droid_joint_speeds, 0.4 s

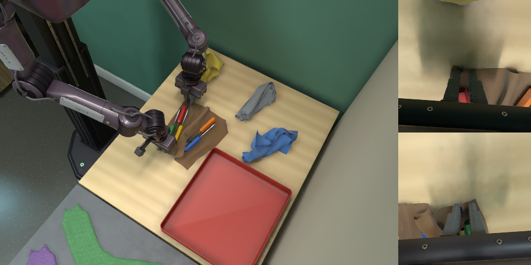R joints 1 3 -18 72 -24 -69 -50, 409 -87 814, 1 10 -99, -100 0 -1, 13. L joints 4 18 -27 76 -48 -59 -19, 379 134 814, 0 -10 -99, 100 -1 0, 14. Torso joints 947. Base. Camera 799 -510 1957, -24 42 -88, 85 53 2

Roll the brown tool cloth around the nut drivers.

[-0.04, 0.00, 0.02, 0.04, -0.02, -0.01, 0.00, 0.95, -0.05, 0.03, -0.01, 0.06, 0.02, 0.00, 0.01, 0.95, 0.000, 0.000, 0.000, 0.000]
